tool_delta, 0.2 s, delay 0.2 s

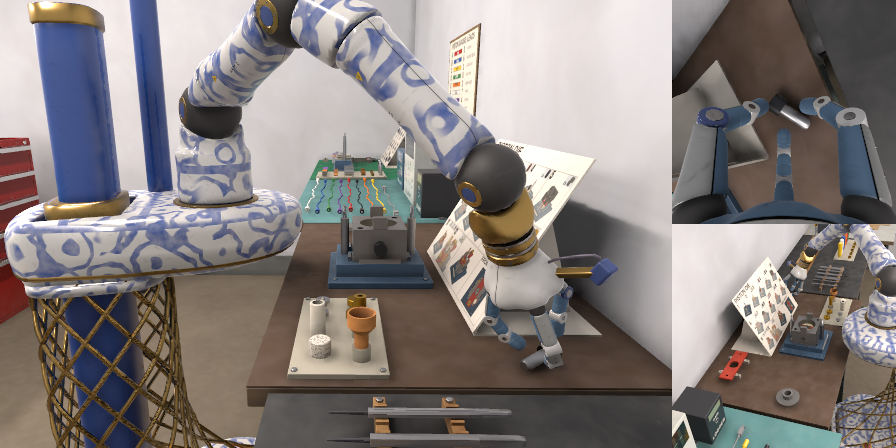R 267 300 575, 40 89 22, -79 45 -41, 42, tips 0 -29 146, 25 15 147, -25 14 147. Base. Camera 337, 0 24 97, 100 1 0

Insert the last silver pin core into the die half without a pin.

R500485503456500500501t500500500i500500500m500500500 B500500500
